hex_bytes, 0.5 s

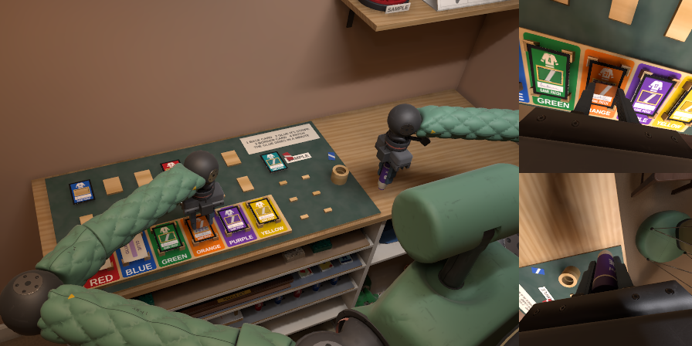R 447 1040 1091, 0 100 0, 39 0 -92, 29. L -82 1106 936, 0 100 0, 91 0 41, 37. Base. Camera 1163, 5 69 72, 100 -7 0

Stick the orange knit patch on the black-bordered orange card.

8057F9806800800800CEC7F37EA8467F180A821AD2800800800
